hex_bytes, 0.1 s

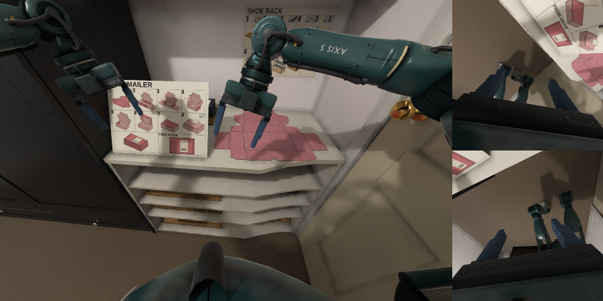R 24 219 319, -29 94 -20, 94 24 -22, 90. L -285 196 372, 25 97 -1, 87 -22 44, 86. Base. Head -5 40. Camera 1197, 0 64 77, 100 0 0

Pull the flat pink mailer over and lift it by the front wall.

85B75286294E6F29848C37D184B83E6F5760635949800800800800800
